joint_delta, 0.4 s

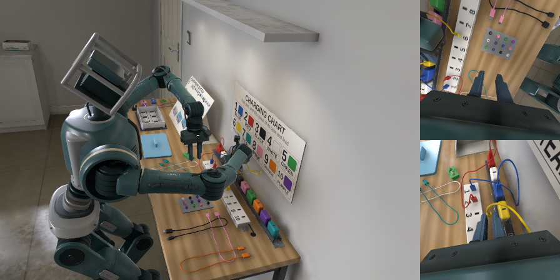R joints 83 13 -92 63 -65 51 -55, 572 76 94, 5 67 -74, 100 1 8, 11. L joints 114 27 -104 110 -70 74 -3, 391 39 184, 2 -12 -99, -99 -14 0, 26. Torso joints 306. Base. Camera 56 -1061 910, 30 82 -49, 95 -30 6

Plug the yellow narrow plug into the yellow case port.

R497500499498499497496489 L500500500500500500499500 B500500500
